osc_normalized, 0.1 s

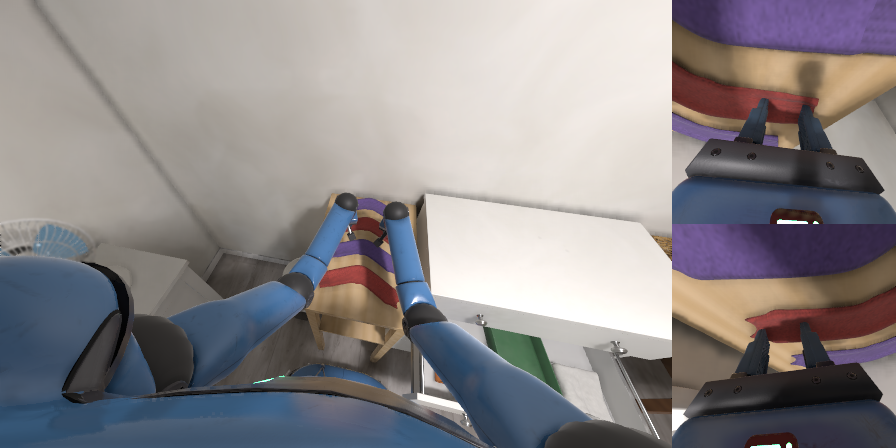R 659 -104 322, 32 -13 -94, 38 92 0, 45. L 676 103 315, 33 10 -94, -29 96 0, 43. Base. Head 11 52. Camera 104 15 1054, 61 12 -78, 20 -98 0

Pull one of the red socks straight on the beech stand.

[0.003, -0.001, -0.008, 0.000, 0.000, 0.000, 0.18, -0.001, 0.000, -0.004, 0.000, 0.000, 0.000, 0.20, 0.000, 0.000, 0.000, 0.000, 0.000]
